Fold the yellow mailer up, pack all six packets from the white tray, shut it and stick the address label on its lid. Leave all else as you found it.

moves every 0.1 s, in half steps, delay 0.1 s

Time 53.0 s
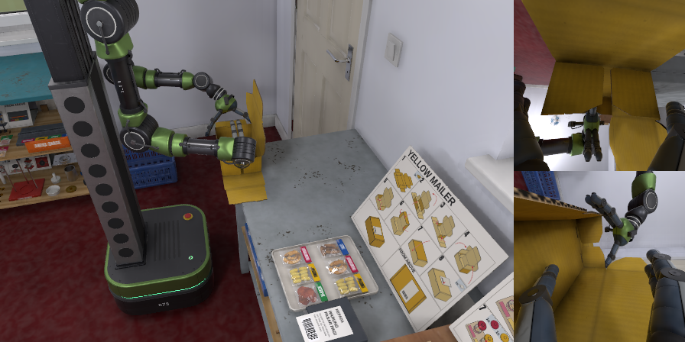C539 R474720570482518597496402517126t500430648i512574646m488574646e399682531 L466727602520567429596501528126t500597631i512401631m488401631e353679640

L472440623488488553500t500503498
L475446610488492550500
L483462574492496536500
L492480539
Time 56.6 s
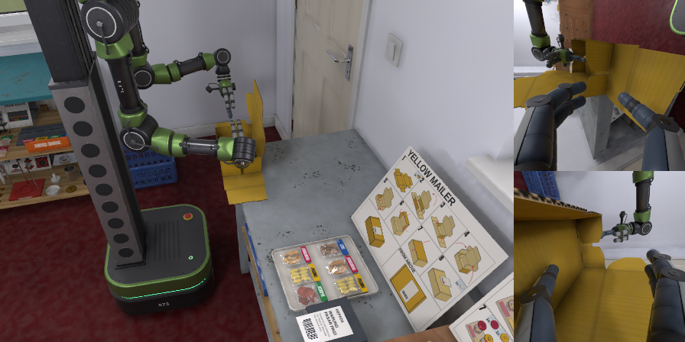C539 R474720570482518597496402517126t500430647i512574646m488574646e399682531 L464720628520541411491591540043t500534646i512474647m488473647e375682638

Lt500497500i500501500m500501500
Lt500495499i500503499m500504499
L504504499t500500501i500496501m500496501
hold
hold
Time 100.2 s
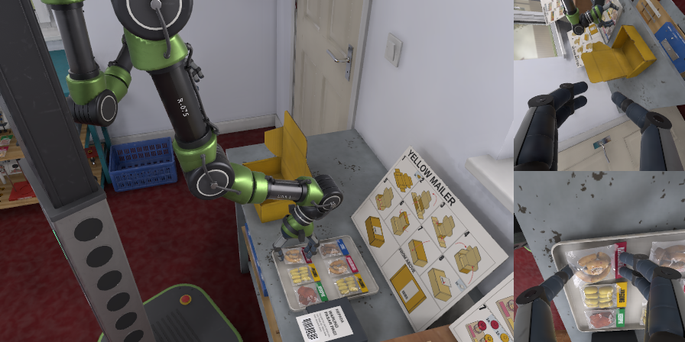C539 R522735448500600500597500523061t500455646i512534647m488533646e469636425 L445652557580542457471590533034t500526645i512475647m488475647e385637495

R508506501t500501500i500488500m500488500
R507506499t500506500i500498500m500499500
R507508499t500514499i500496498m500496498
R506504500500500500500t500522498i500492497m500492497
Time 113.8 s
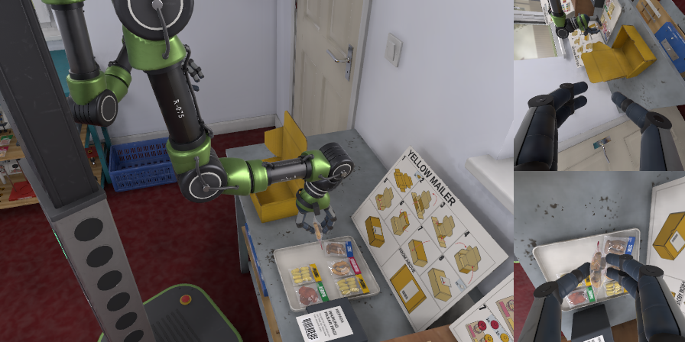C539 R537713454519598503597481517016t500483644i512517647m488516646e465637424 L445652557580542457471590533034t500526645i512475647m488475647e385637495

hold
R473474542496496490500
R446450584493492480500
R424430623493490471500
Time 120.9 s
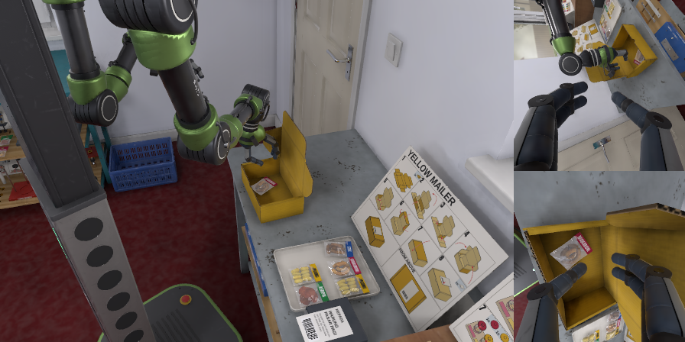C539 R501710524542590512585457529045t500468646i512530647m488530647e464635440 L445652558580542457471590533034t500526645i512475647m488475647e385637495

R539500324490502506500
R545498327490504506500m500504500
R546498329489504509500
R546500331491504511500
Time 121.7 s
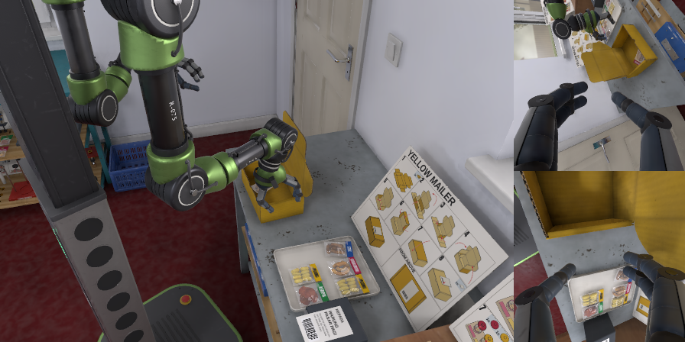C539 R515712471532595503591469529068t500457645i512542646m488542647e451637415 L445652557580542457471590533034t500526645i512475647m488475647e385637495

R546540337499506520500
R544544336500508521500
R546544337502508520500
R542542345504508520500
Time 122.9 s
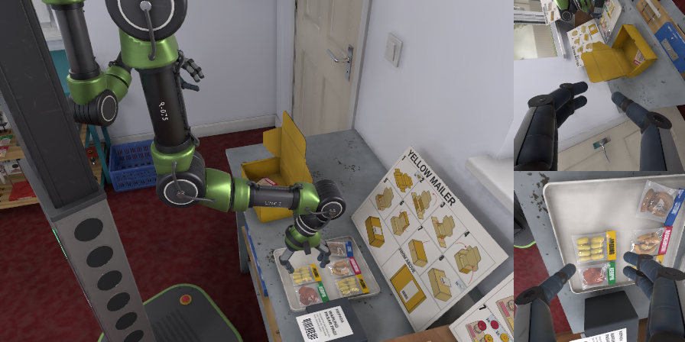C539 R527723429513599503597487522068t500457645i512542646m488542647e456637420 L445652557580542457471590533034t500526645i512475647m488475647e385637495

R493556514493498528500
R495554510496498522500
R497544503
R498532501500500506500
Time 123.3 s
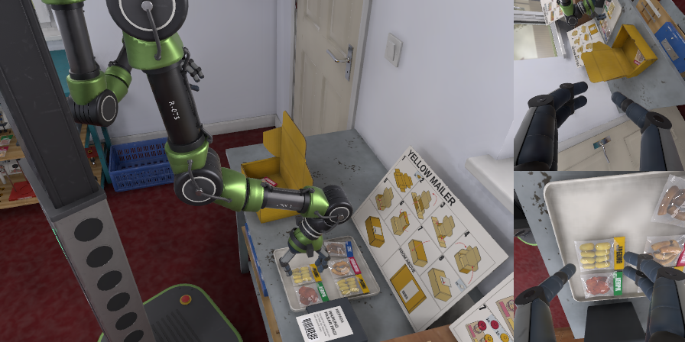C539 R526731431500600500597500523068t500457645i512542646m488542647e468637422 L445652557580542457471590533034t500526645i512475647m488475647e385637495

R499522498
hold
R499506498
hold
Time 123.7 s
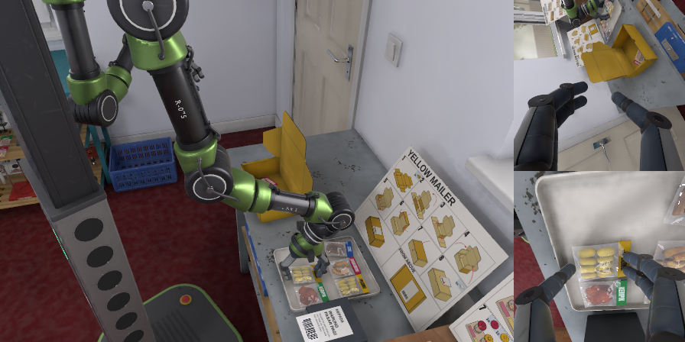C539 R526735431498600500597502523068t500457645i512542646m488542647e470636422 L445652557580542457471590533034t500526645i512475647m488475647e385637495

hold
hold
Rt500508500i500491500m500492500
Rt500512500i500488500m500488500
R499502498502500499500t500512500i500488500m500488500
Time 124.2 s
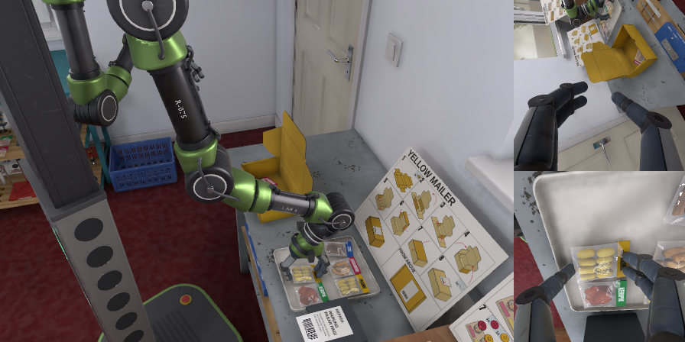C539 R526734431499600500597501523060t500461646i512539647m488538647e470636422 L445652557580542457471590533034t500526645i512475647m488475647e385637495

Rt500499500i500488500m500488500
R500504500500500497500i500488500m500488500
Rt500505499i500498500m500498500
Rt500514498i500496499m500495499
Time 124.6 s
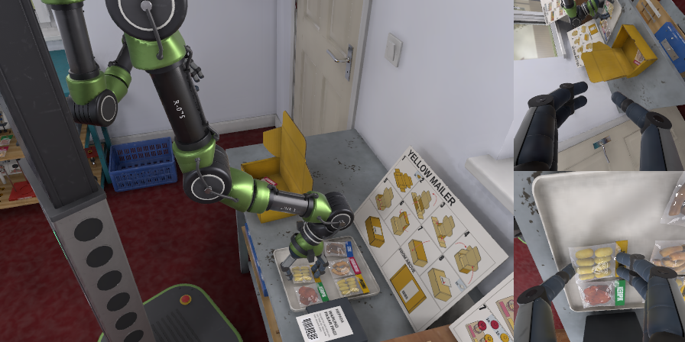C539 R527734431501600500597499523055t500459646i512531647m488531647e469637422 L445652557580542457471590533034t500526645i512475647m488475647e385637495

R497502500500500500500t500521496i500492498m500492498
R499488498500500497500t500520496i500490498m500490498
R502474499500500494500t500519496i500488498m500488498
R507462499502500490500t500516496i500487497m500488497
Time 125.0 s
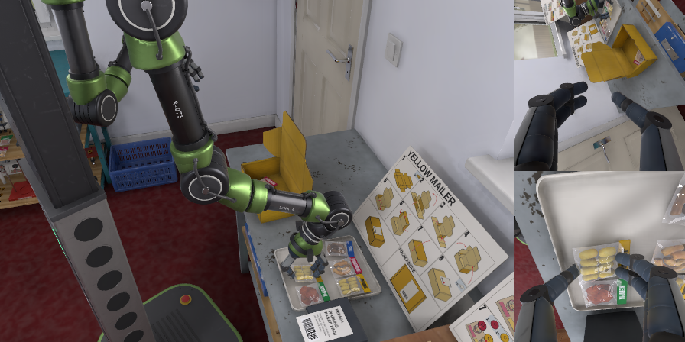C539 R526733431502600500597497523042t500470644i512530646m488529646e467637422 L445652557580542457471590533034t500526645i512475647m488475647e385637495

R513458502504500486500t500514497i500486497m500487497
R520458504504500483500t500512497i500486497m500488497
R527458506504500483500t500511498i500488497m500491498
R529462506504500483500t500509499i500491499m500491499
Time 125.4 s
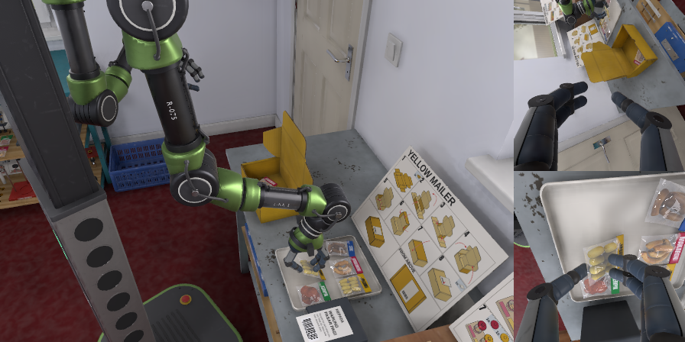C539 R529726432510599502597489523020t500481642i512518644m488518644e461637421 L445652557580542457471590533034t500526645i512475647m488475647e385637495

R534466508504500486500
R534474508t500502501i500498501m500498501
R532480506t500500501
R522486504500500497500t500499502i500500501m500501502
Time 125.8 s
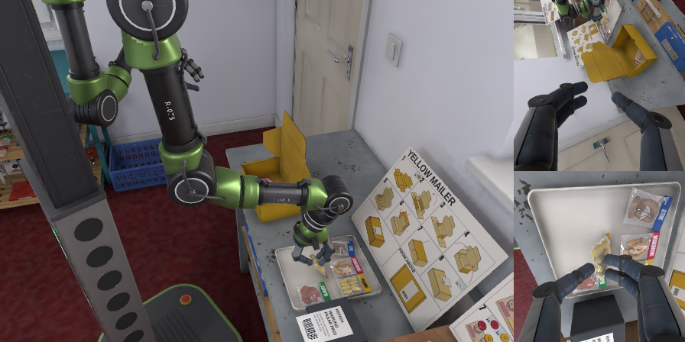C539 R534722433516599504596484523013t500485643i512515645m488514644e462637421 L445652557580542457471590533034t500526645i512475647m488475647e385637495

R513492502i500501501
Rt500495501i500506501m500506501
Rt500493501i500507501m500507501
Rt500492501i500507501m500507501
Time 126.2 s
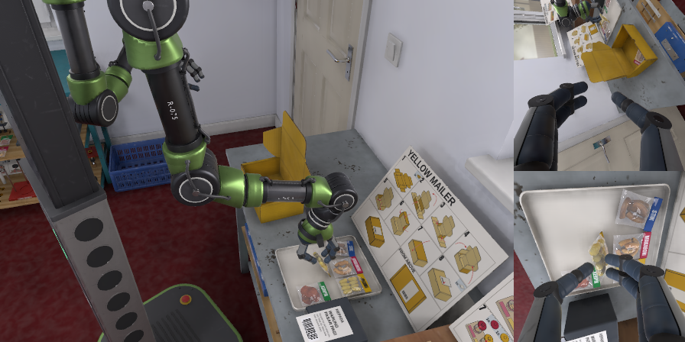C539 R536721433517599504596483523021t500480644i512519646m488519646e463637421 L445652557580542457471590533034t500526645i512475647m488475647e385637495

Rt500495501m500505501
hold
hold
hold
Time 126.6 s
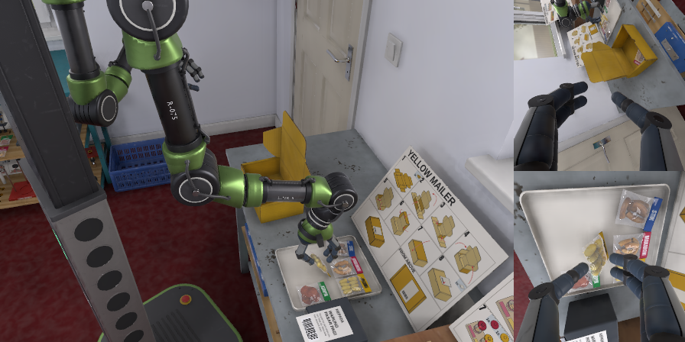C539 R536721433517599504596483523030t500476645i512523646m488523647e463637421 L445652557580542457471590533034t500526645i512475647m488475647e385637495

R511492509502480499500t500499500i500501500
R522484518502464496500
R531480523502464496500
R531484520
R523502511
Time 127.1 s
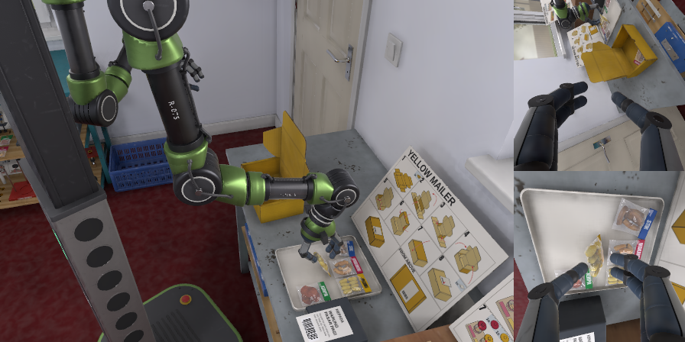C539 R539719436517598507591481537031t500475645i512523646m488523647e465637422 L445652557580542457471590533034t500526645i512475647m488475647e385637495

R510522505500496500500
R502536499
R500538500
R500528500
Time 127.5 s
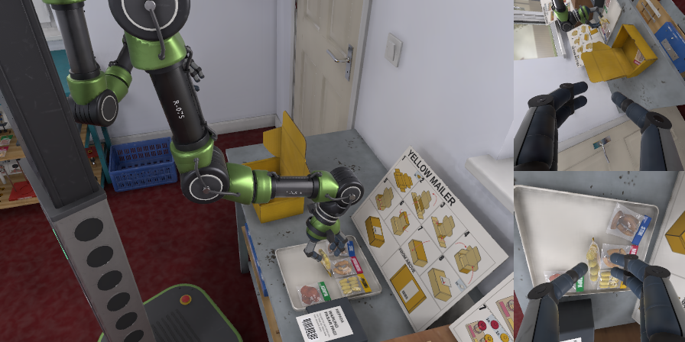C539 R542722437517598507590481539031t500475645i512524646m488523647e468637423 L445652557580542457471590533034t500526645i512475647m488475647e385637495

hold
hold
hold
hold
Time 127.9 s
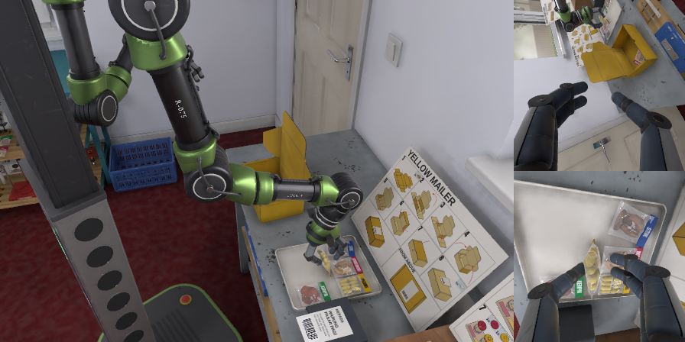C539 R542725437517598507590481539031t500475645i512524646m488523647e469637423 L445652557580542457471590533034t500526645i512475647m488475647e385637495

R495500497t500504500i500497500m500495500
R490500495t500505500i500496500
R488502495i500496500m500495500
R488502495t500505500i500496500m500494500
Rt500505500i500496500m500495500
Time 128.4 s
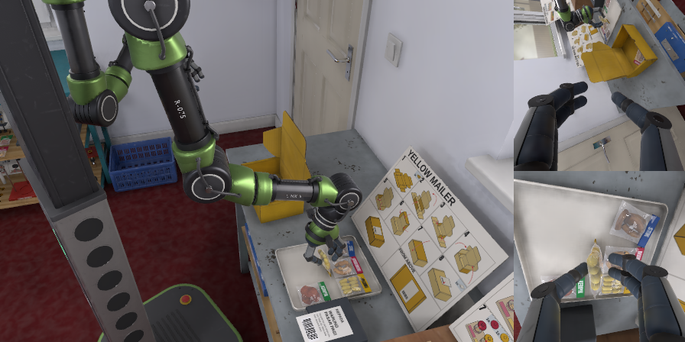C539 R541725437517598507590481539023t500479645i512520646m488519647e468637423 L445652557580542457471590533034t500526645i512475647m488475647e385637495

R495496497i500496500m500494500
R493480501t500505500i500496500m500494500
R488462505t500505500i500496500m500494500
R480438520t500499500i500496500m500499499
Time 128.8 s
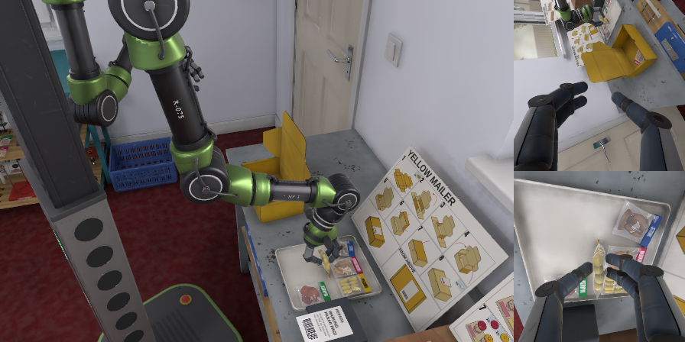C539 R540724437517598507590481539014t500484646i512516646m488513647e466637422 L445652557580542457471590533034t500526645i512475647m488475647e385637495

R475426530t500503498i500498499m500496498
R478438527t500509496i500494498m500492497
R486462518t500516493i500491496m500488495
Rt500516493i500489496m500487495
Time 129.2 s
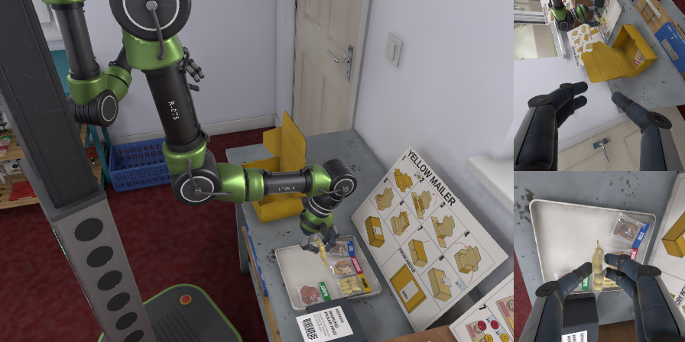C539 R537715440517598507590481539011t500485645i512515646m488512647e461637422 L445652557580542457471590533034t500526645i512475647m488475647e385637495

hold
Rt500514494
Rm500486494
R494494508500500497500
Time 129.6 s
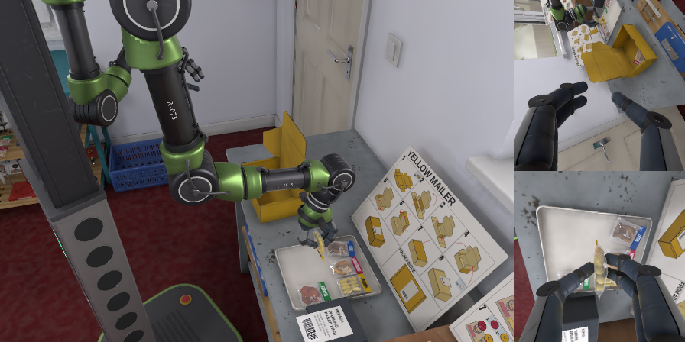C539 R536714441517598507590481539010t500486644i512515646m488512647e461637422 L445652557580542457471590533034t500526645i512475647m488475647e385637495

R476478548499500487500
R454458599499502474500
R436440636501504467500
R428432654505504463500
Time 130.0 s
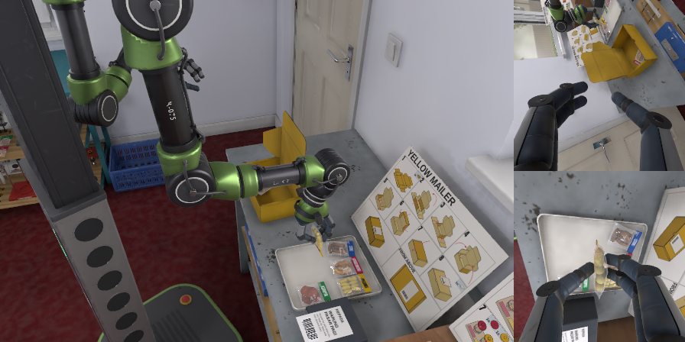C539 R533710449525597506589475539010t500486644i512515646m488512647e455637419 L445652557580542457471590533034t500526645i512475647m488475647e384637495

R428432660511506467500
R432440661515508471500
R437460665520510477500
R444484667522510483500
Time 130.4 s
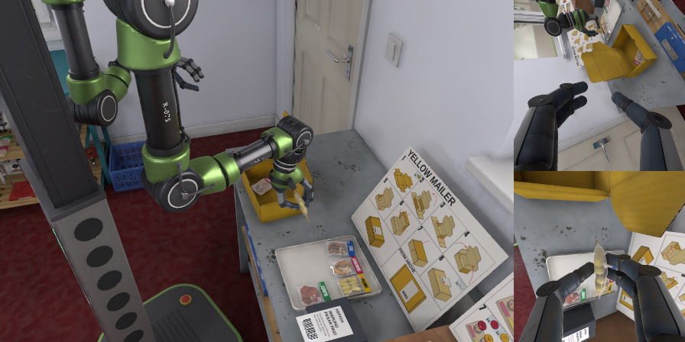C539 R523700474542590509584458535010t500486644i512515646m488512647e452637416 L445652557580542457471590533034t500526645i512475647m488475647e385637495

R457524663519506488500
R469560650
R486584608507502499500
R497596564
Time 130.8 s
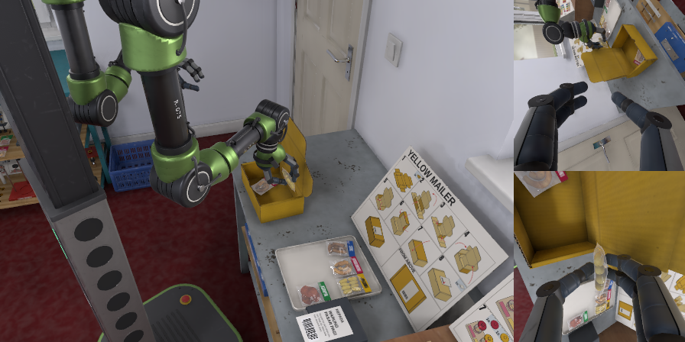C539 R516704498548586514582450528010t500486644i512515646m488512647e459637424 L445652557580542457471590533034t500526645i512475647m488475647e385637495

R504598526
R507598508
R506584500
R503568497
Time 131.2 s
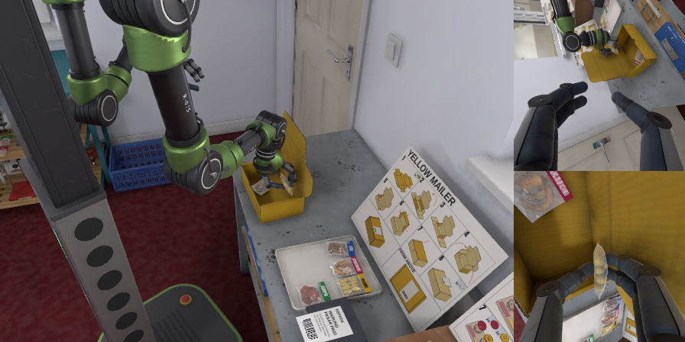C539 R517719504548587515582450527010t500486644i512515646m488512647e462637430 L445652557580542457471590533034t500526645i512475647m488475647e385637495

R502542499
hold
R499508498t500513495i500488495
hold
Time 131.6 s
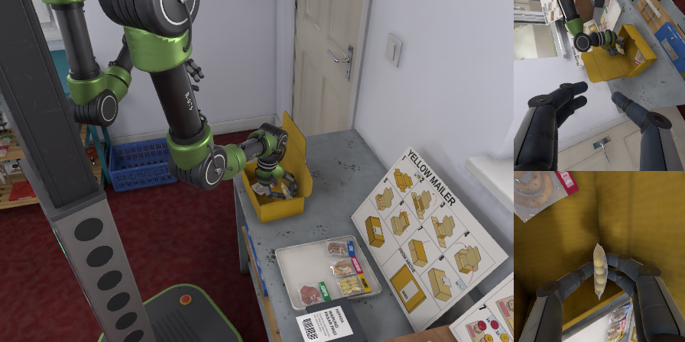C539 R517726504548587515582450527010t500486644i512515646m488512647e463637431 L445652557580542457471590533034t500526645i512475647m488475647e385637495

hold
hold
Rt500491500i500500501m500500501
Rt500483504i500500501m500500501
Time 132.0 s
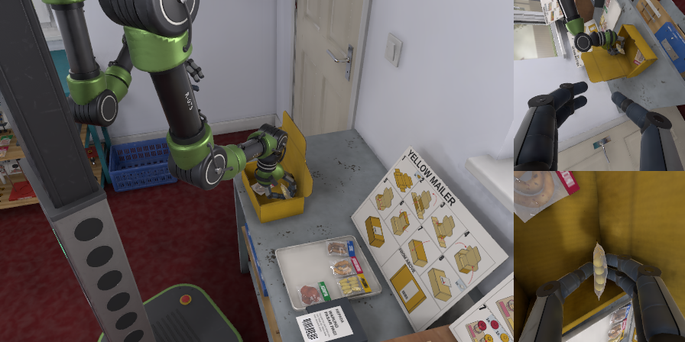C539 R517726504547587515582450527011t500485645i512514646m488512647e463637431 L445652557580542457471590533034t500526645i512475647m488475647e385637495

Rt500483504i500501500m500501500
Rt500483503i500500499m500500499
Rt500483501i500500499
Rt500483501
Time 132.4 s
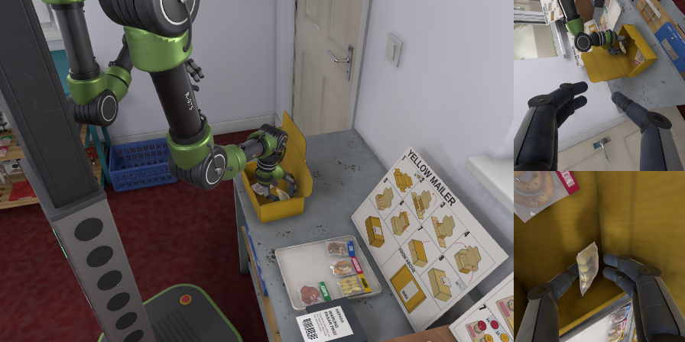C539 R517726504547587515582450527032t500464648i512514646m488512646e463637431 L445652557580542457471590533034t500526645i512475647m488475647e385637495

Rt500482499
Rt500486499
Rt500488499
hold
